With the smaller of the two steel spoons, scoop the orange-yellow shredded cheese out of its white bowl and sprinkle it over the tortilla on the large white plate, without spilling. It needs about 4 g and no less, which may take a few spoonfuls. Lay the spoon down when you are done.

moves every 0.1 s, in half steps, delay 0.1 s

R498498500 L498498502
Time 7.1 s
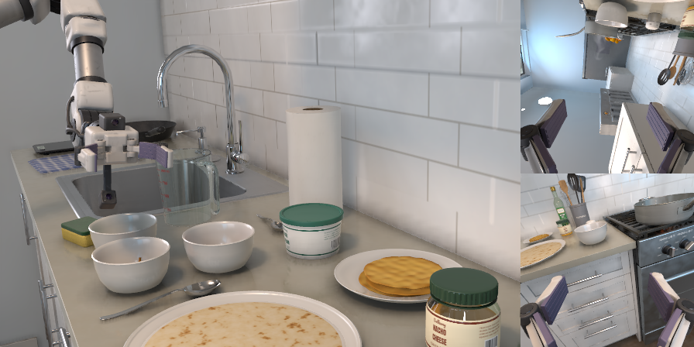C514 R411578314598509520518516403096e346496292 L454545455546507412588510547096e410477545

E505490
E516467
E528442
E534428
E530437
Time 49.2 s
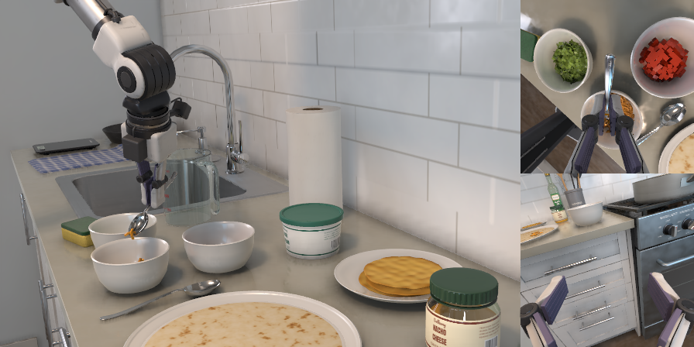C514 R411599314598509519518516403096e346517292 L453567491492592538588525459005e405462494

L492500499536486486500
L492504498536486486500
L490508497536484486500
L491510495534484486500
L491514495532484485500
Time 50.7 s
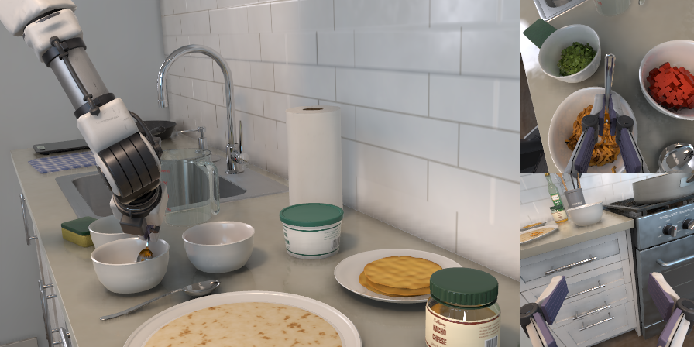C514 R411599314598509519518516403096e346517292 L452580483492569572597521490005e414478460

L509504480471516512500
L503504484468520507500
L500502487467524504500
L497502491466524502500
L498498493466524500500
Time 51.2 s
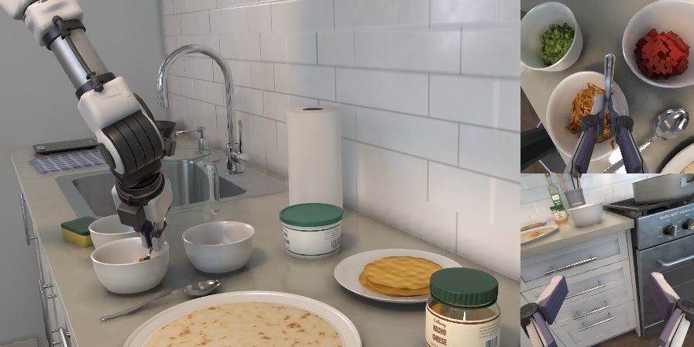C514 R411599314598509520518516403096e346517292 L454582478498585553592522467005e411472467

L497496495466524500500
L499496497466522502500
L496498501464520501500
L492500504463518503500
L490502505463518505500
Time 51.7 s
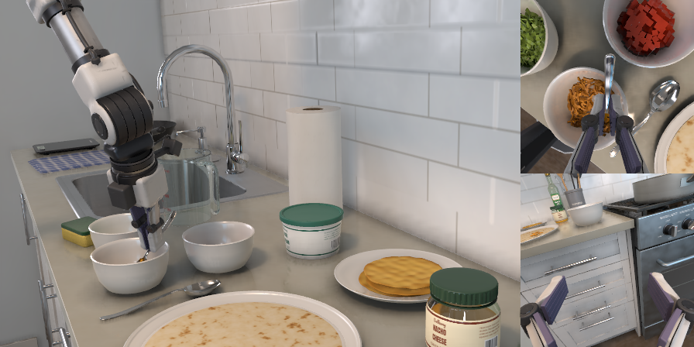C514 R411599314598509520518516403096e346517292 L453581478505597525584510446005e408465484

L489504507465518505500
L489504509463518505500
L488504511464518501500
L486504512465518499500
L486504510465516497500
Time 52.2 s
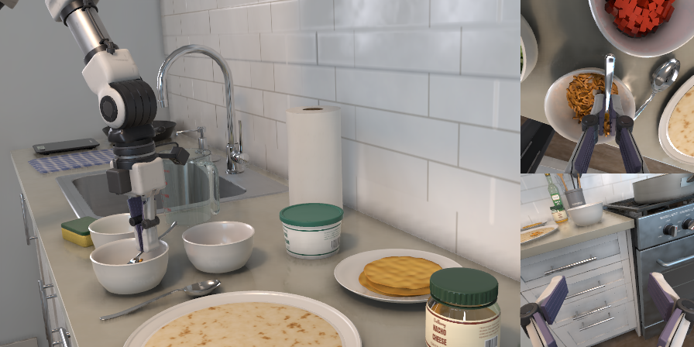C514 R411599314598509520518516403096e346517292 L451583479504600494574493433005e407467511

L488502511464512501500
L496496513472506508500
L503488518481502515500
L509482518488498519500
L509476518488498524500
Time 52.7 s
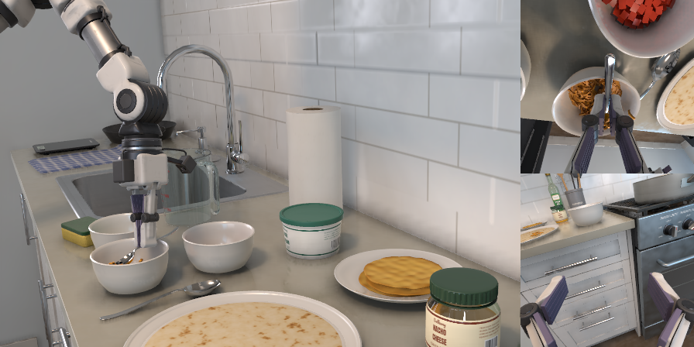C514 R411599314598509520518516403096e346517292 L451581483496596472572484432005e405475530

L507474517485498529500
L505474516483498534500
L502476513482500536500
L502478507482502536500
L499480502484502531500
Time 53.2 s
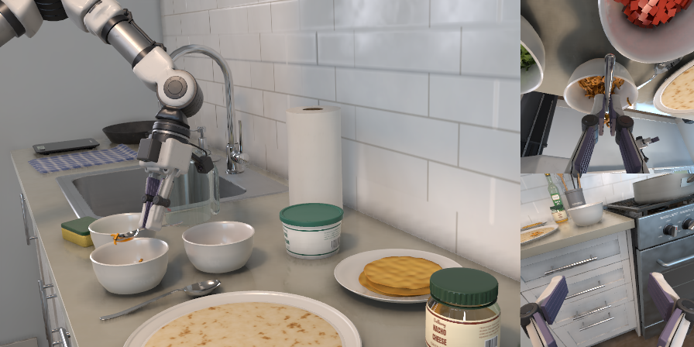C514 R411599314598509520518516403096e346517292 L453576486473588460575494434005e408479531

L497482501488502525500
L496488501493500517500
hold
hold
hold
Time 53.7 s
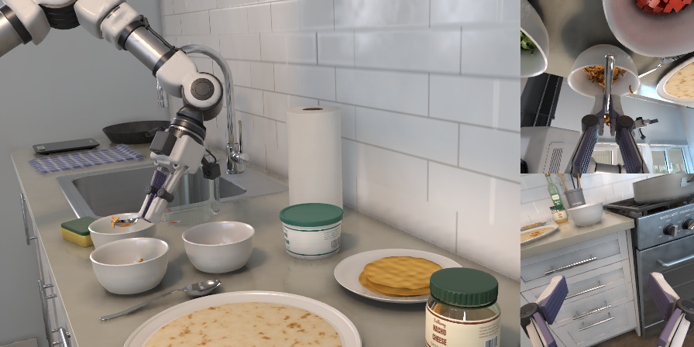C514 R411599314598509520518516403096e346517292 L453573486460579454575500434005e413483528

hold
hold
hold
hold
hold
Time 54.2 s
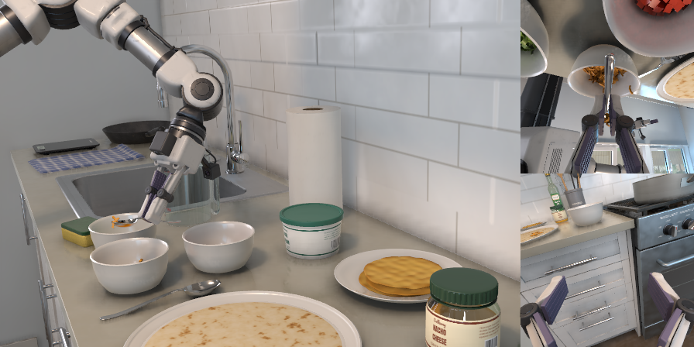C514 R411599314598509520518516403096e346517292 L453573486460579454575500434005e413483528

L511500493500492500500
L524500485500484500500
L540500473498472499500
L551500464498464499500
L557498459498458499500
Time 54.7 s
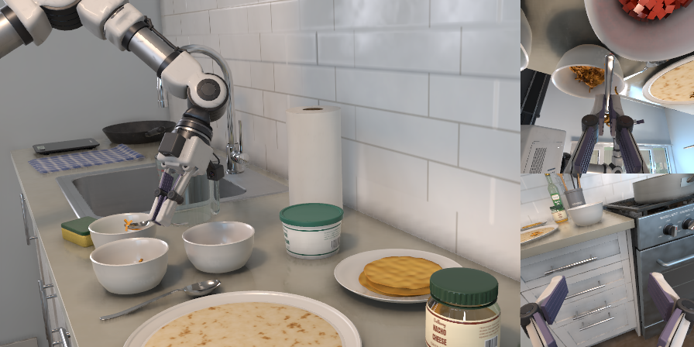C514 R411599314598509519518516403096e346517292 L460573481467579448585501447005e415484525

L558500458498458499500
L556498457498458499500
L554500454499458497500
L553502454499456497500
L551510453499456497500
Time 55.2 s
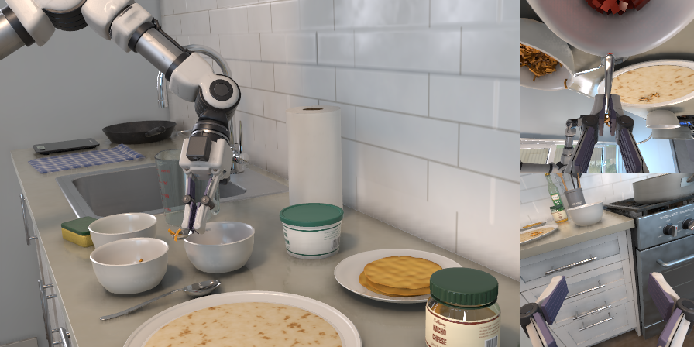C514 R411599314598509519518516403096e346517292 L474574470487579440598501480005e419484516

L550518455499456497500
L548524455501458498500
L549534451501462498500
L548540448503468497500
L540532460514486496500
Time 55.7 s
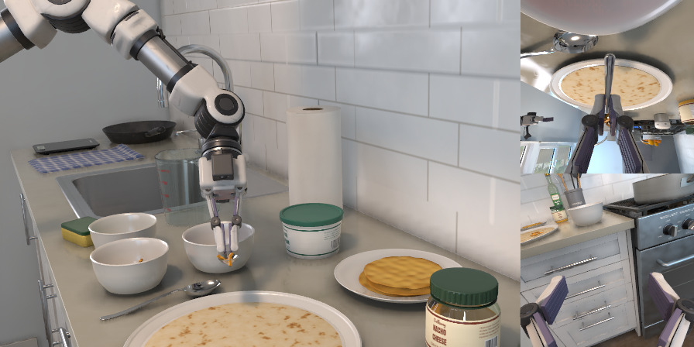C514 R411599314598509519518516403096e346517292 L487581458507579440599500512005e424487504

L531518476523504493500
L521502486531516489500
L516496490533520488500
L513490492533520488500
L516490490533520488500
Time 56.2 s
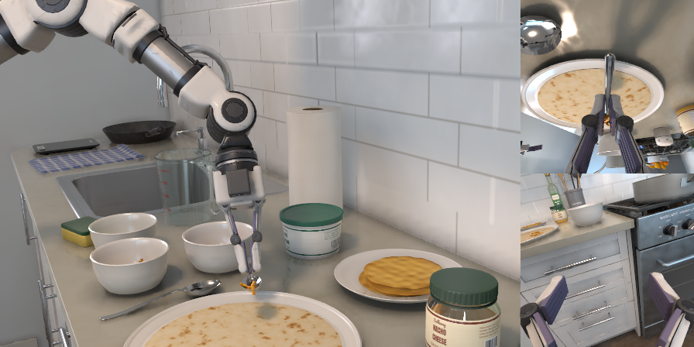C514 R411599314598509519518516403096e346517292 L493583454509591460600491500005e425488490

L514490488534520486500
L513490485533520483500
L514488483531520481500
L512486483531522481500
L510486482531522481500
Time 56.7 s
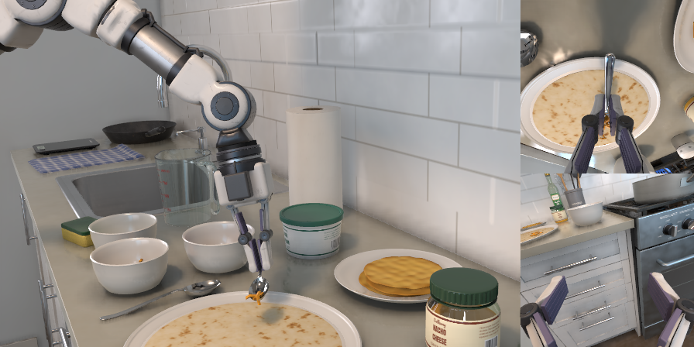C514 R411599314598509519518516403096e346517292 L497581450517597484595480478005e423486477

L508486482529520480500
L507488479528520478500
L507488479526520477500
L504488480527520475500
L502488480527520475500
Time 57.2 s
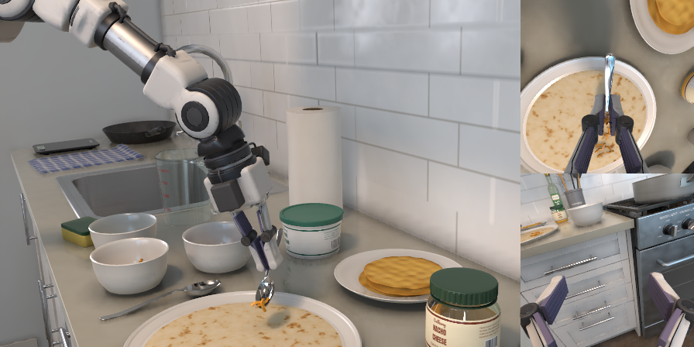C514 R411599314598509519518516403096e346517292 L500578444534594503585470456005e419483465

L500488479525520474500
L500488479524520472500
L498490480522520471500
L496492480522520471500
L495494482522520469500
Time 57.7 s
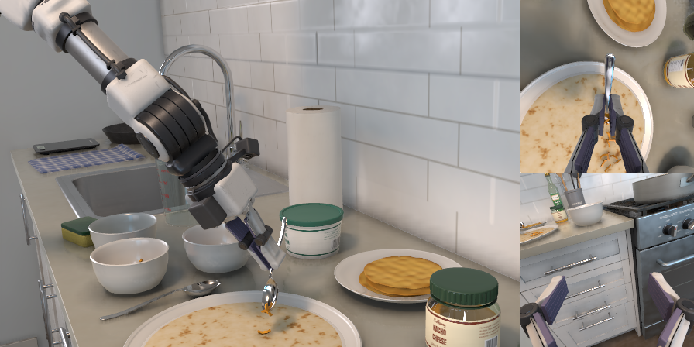C514 R411599314598509520518516403096e346517292 L500576438556582513568464436005e412480454

L495494482520520469500
L495494484515518471500
L495494488512514476500
L496496494507510485500
L498498499502504494500
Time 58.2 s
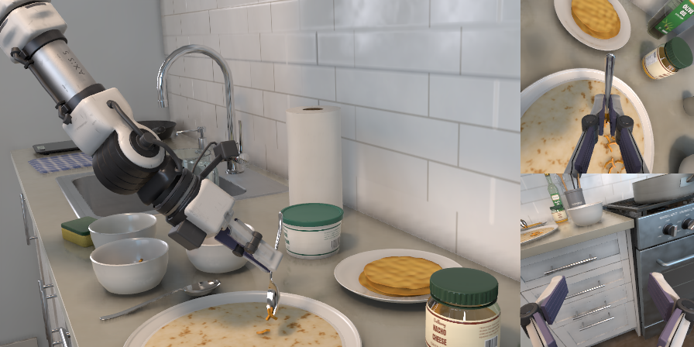C514 R411599314598509520518516403096e346517292 L499575434574566514550460423005e409481447

hold
hold
hold
hold
hold
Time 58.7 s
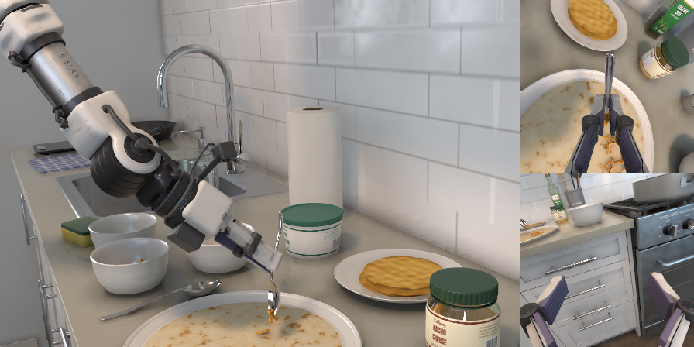C514 R411599314598509520518516403096e346517292 L499575434574566513550460423005e409481447

L498498506
hold
hold
hold
L501498504501494504500
L501500503503490511500
